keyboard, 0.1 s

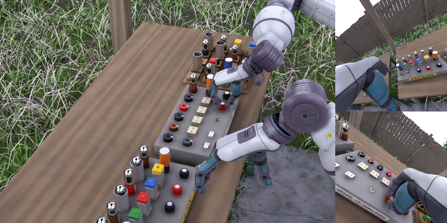R 179 1002 1358, -7 100 7, -94 -9 32, 11, tips 20 42 152, 34 71 154, 9 76 155. L 133 754 729, 0 100 0, 100 0 0, 119, tips 22 14 152, 30 -130 154, 6 -130 154. Base. Camera 1062, -1 61 79, 100 2 0

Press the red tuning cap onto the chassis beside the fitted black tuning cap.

R> x11 thumb 0 -2 1 index 0 2 2 middle 1 2 0
